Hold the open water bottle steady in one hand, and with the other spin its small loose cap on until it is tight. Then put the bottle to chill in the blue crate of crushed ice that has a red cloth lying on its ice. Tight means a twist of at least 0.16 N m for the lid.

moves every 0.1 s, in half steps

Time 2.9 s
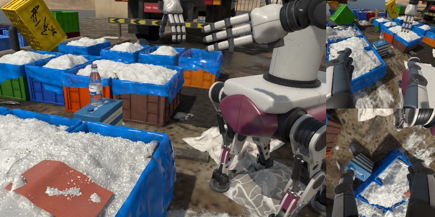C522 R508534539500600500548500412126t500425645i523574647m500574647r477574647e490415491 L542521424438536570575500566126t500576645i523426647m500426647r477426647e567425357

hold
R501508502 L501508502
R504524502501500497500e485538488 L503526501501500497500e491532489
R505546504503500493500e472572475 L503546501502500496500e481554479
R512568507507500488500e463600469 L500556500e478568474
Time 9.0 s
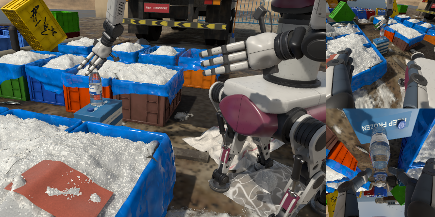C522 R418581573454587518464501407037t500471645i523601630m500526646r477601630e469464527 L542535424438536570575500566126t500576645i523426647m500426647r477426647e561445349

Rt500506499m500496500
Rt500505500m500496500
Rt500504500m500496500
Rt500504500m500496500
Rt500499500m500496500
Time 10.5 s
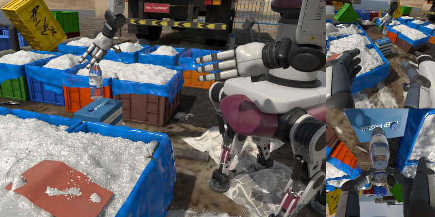C522 R422569566454587518465500406022t500479644i523589640m500518646r477589640e469452517 L536542428433534567571501570096t500560646i523446647m500446647r477446647e558455350

R545470420501488497500t500515494m500477490 L472534523503488505500t500493500i500504500m500504500r500504500
R550482409501484497500t500516494m500477490 L468536524502486506500t500492499i500503500m500503500r500503500
R552488405499482496500 L466538525502484506500t500501500i500501500m500501500r500501500
R554490404499480496500 L466540528503484508500t500494500i500506500m500506500r500506500
R554488404499478496500 L467542529506482508500t500496500i500501500m500501500r500501500
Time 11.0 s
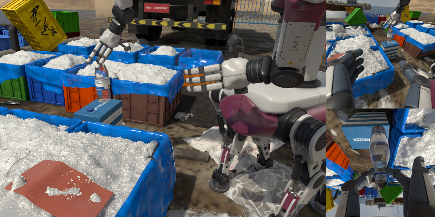C522 R435564542454588511479501402021t500479644i523584643m500518646r477584643e474446495 L528551435424528558562503579084t500554646i523452647m500452647r477452647e555472355

R554490404499476496500 L465542530507482510500t500492500i500503500m500503500r500503500
R552490405498474497500 L463544531507482510500t500498500i500498500m500498500r500498500
R554490404499474498500 L461544531508482512500
R554488404499474498500 L461546531508482512500
R554488407499476498500e546484439 L462546533508482512500
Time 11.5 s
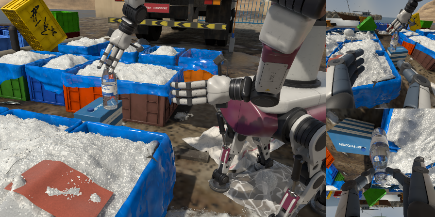C522 R449562517455589500502501400021t500480644i523584643m500518646r477584643e484444474 L517563443413516547548502588079t500550646i523453647m500453647r477453647e555493365

R554488407499476498500e539472457 L462544533508484512500
R552488405500476500500e529464478 L462544533508486512500
R552488405498476501500e523458487 L461546531507488510500
R552488405497478499500e520462494 L461546531507490510500
R554488407497480499500e518462495 L459542532506492508500
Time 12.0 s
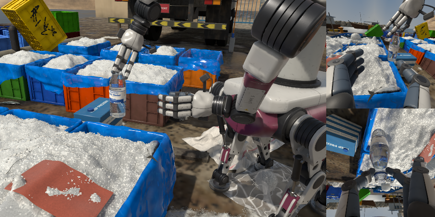C522 R462560492456589490523501403021t500480644i523584643m500518646r477584643e493435466 L506575451407503537537500593080t500550646i523452647m500452647r477452647e558510381

R551488411498482501500e518468495 L458540530503494505500
R545490420498486501500e517472493 L457534529501496502500
R539490431500490500500e515482497 L453526526
R532492443500494500500e512482497 L452518525
R527492453e511488498 L453512519
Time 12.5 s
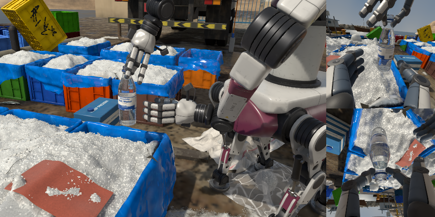C522 R473558472456589485534501406021t500480644i523584643m500518646r477584643e497428464 L494583459406500534534500594080t500550646i523452647m500452647r477452647e558517395

R522494464e509490496 L456508517
R514494474497498499500e506494498 L458502516
R508496487e501500502 L462500515
Re499500503 L466500513
R502498499 L469500511
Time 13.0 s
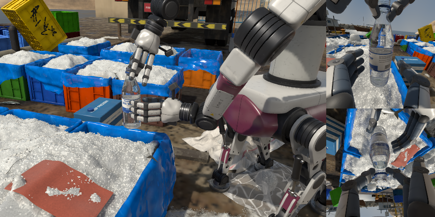C522 R477557466457589484535500406021t500480644i523584643m500518646r477584643e499427463 L483584463406500534534500594080t500550646i523452647m500452647r477452647e556518402

L471500510
L475500509
L478498507
L483500504
L486500504
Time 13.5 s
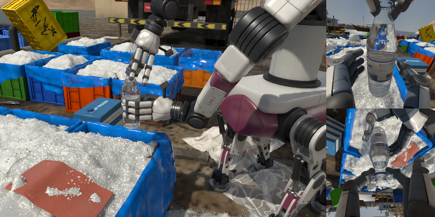C522 R477557466457589484535500406021t500480644i523584643m500518646r477584643e499427463 L477584465406500534534500594080t500550646i523452647m500452647r477452647e555518407

L493500504
hold
hold
hold
Lt500492500i500508500m500508500r500508500
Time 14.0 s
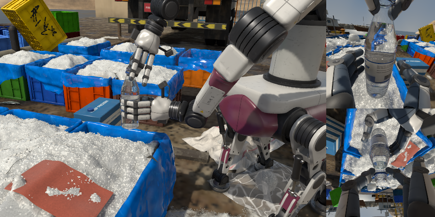C522 R477557466457589484535500406021t500480644i523584643m500518646r477584643e499427463 L476584466406501534534500594080t500550646i523452647m500452647r477452647e555518408

Lt500488500i500511500m500511500r500511500
Lt500489499i500511500m500511500r500511500
Li500512500m500512500r500512500
Lt500489500i500503500m500512500r500512500
Lt500499500m500500499r500500499
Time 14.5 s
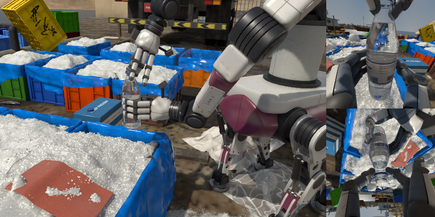C522 R477557466457589484535500406021t500480644i523584643m500518646r477584643e499427463 L476584465406501534534499594058t500541645i523464647m500465647r477466647e555518408

Lt500492499i500502499m500501499r500500499
Lt500485497i500506499m500505499r500504499
Lt500482496i500509498m500509498r500508498
Lr500509499
Lt500483497i500511499m500511499r500510499
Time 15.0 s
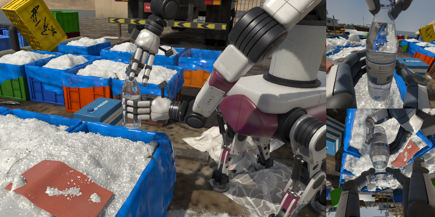C522 R477557466457589484535500406021t500480644i523584643m500518646r477584643e499427463 L476584465406501534534500594055t500537645i523464646m500464646r477465646e555518408

Li500510499m500510499
hold
hold
R500500500t500507498i500503499m500488496r500503499
Rt500499500i500501500m500499500r500501500
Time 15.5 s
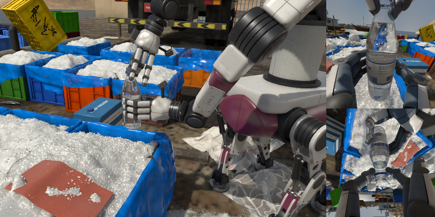C522 R477557466457589484535500406021t500480644i523585643m500518646r477585643e499427463 L476584465406501534534499594055t500537645i523464647m500465647r477466647e555518408

Rt500498500m500501500
Rt500498500i500498501m500502500r500498501
Rt500497500m500503500
Rt500492500i500505497m500508500r500505497
Rt500485500i500512492m500516500r500512492
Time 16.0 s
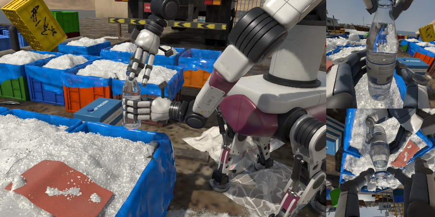C522 R476557466457589484535500406030t500475645i523584643m500523647r477584643e499427463 L476584465406501534534500594055t500537645i523464647m500465647r477465647e555518408

Ri500514490r500514490
Ri500508494r500508494
Rt500495500
Ri500504497r500504497
Ri500504497r500504497
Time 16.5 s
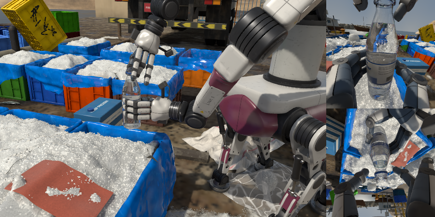C522 R477557466457589484535500406057t500462645i523595635m500537647r477595635e499427463 L476584465406501534534500594055t500537645i523464647m500465647r477465647e555518408

Ri500504497r500504497
Ri500504496r500504496
Ri500504496r500504496
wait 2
R498468501504500492500e492456532
R495438503508500483500e498416552
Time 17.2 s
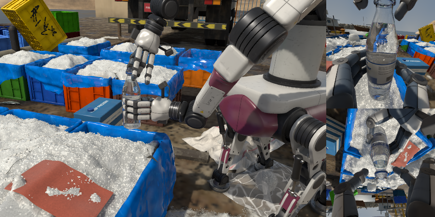C522 R476555466458590485535500406057t500462645i523598633m500537647r477598634e498424465 L476584466406501534534499594055t500537645i523464647m500465647r477465647e555518408

R483424518508500480500e501404567
R469434540508502480500e493420577
R448458570507508488500e475450579
R434486592503512498500e457486576
R428506601501514504500e447510576
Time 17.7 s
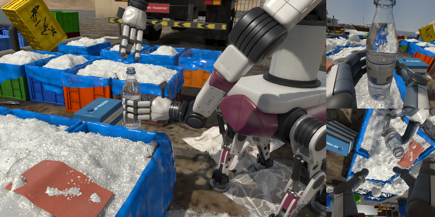C522 R467542479469595491530501405058t500462645i523598633m500537647r477598634e494408485 L476584465406501534534500594055t500537645i523464647m500465647r477465647e555518408

R428518601502516506500e447524571
R433538595503516508500
R436556588501518509500
R441568585501518509500
R444576582501520509500
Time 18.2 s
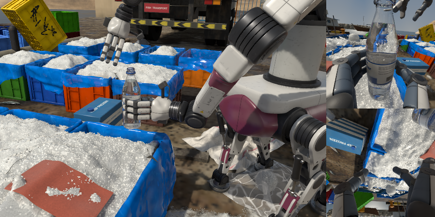C522 R451551502464593496517503402058t500462645i523598633m500537647r477598634e479420502 L476584465406501534534500594055t500537645i523464647m500465647r477465647e555518408

R445580580501520512500
R444582578501520512500e462592551
R445580577499518510500e470592556
R445580577499518510500e478592553
R445582577498518511500
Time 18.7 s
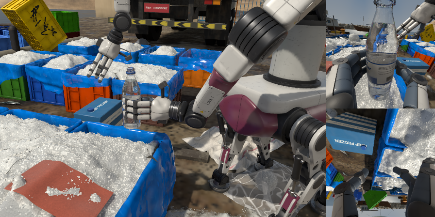C522 R434575525455589504498504400058t500462645i523598634m500537647r477598634e470444516 L476584465406501534534500594055t500537645i523464647m500465647r477465647e555518408

R446582574498518511500
R446582574498516511500
R447584571499514510500
R452588565498514508500
R459588554498512508500
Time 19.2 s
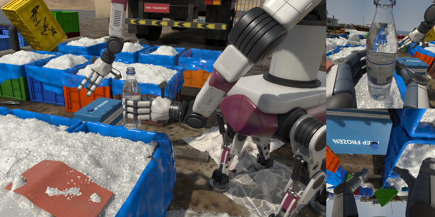C522 R420597545449586511483502401058t500462645i523598634m500537647r477598634e471471528 L476584465406501534534500594055t500537645i523464647m500465647r477465647e555518408

R472580538497508507500
R484572523499504506500
R491556508
R496542501
R499522498
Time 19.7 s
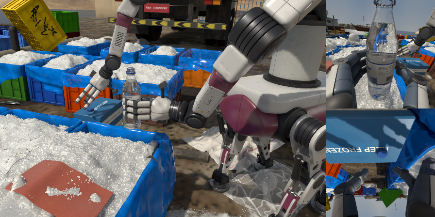C522 R416614552447584512479501402058t500462645i523598634m500537647r477598634e478493532 L476584465406501534534500594055t500537645i523464647m500465647r477465647e555518408

hold
hold
hold
hold
hold
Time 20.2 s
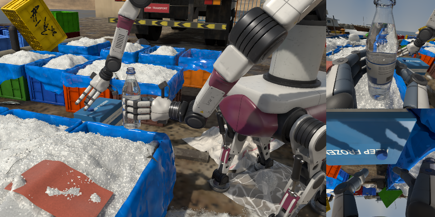C522 R416615552447584512479501402058t500462645i523598634m500537647r477598634e479495532 L476584465406501534534500594055t500537645i523464647m500465647r477465647e555518408

R501514494498500497500t500504500i500505496m500496500r500505496
R501528490497500492500t500505500m500495500
R501536490499500491500t500505500m500495500
R499536491499500491500t500505500m500495500
R501532494497498492500t500505500m500495500
